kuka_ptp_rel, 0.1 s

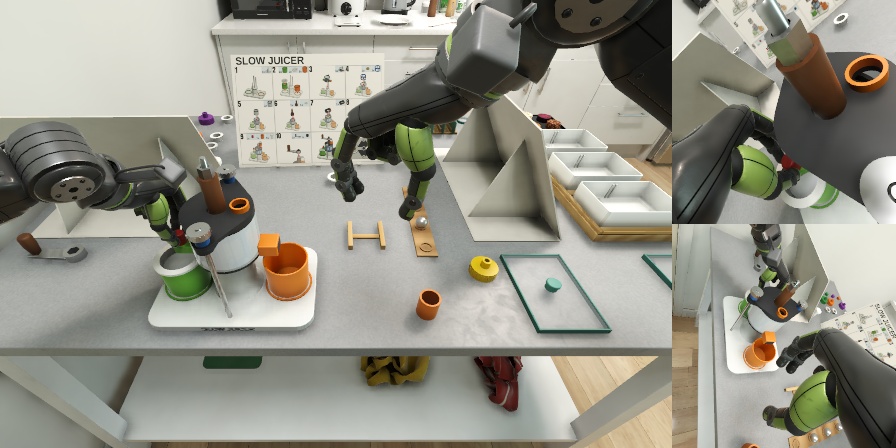R joints 100 36 -60 113 96 -87 27, 387 -45 1127, 0 -1 -100, 58 82 -1, 48, tips 15 16 125, 24 79 126, 7 79 125, -10 40 66, -22 39 60. L joints 96 64 -89 114 67 -70 54, 506 263 965, 0 -3 -100, -100 0 0, 12, tips 16 -32 125, 25 -59 126, 6 -59 126, -10 -43 57, -22 -42 51. Torso joints 360. Base. Head 0 41. Camera 107 1 1337, 75 0 -66, 0 -100 0

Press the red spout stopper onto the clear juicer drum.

R: GRIP(50.5)
L: GRIP(19.2)
L: SET_thumb({thumb_x -0.1, thumb_y 2.0, thumb_z 0.3})
L: SET_index({index_x 0.1, index_y -2.4, index_z 0.1})
L: SET_middle({middle_x 0.0, middle_y -2.7, middle_z 0.2})
